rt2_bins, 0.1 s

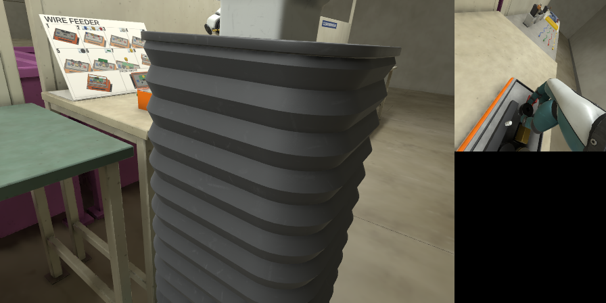R 488 -632 961, 0 0 -100, 2 -100 0, 16, tips 16 24 124, 16 64 125, 7 45 63, -10 43 56, -22 41 51. Base. Camera -278 434 1089, 55 -74 -38, -79 -61 6

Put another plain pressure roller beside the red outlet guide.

0 128 128 126 128 128 128 253 128 128 128 128 128 128 128 128 128 128 128 128 128 128 128 128 128 128
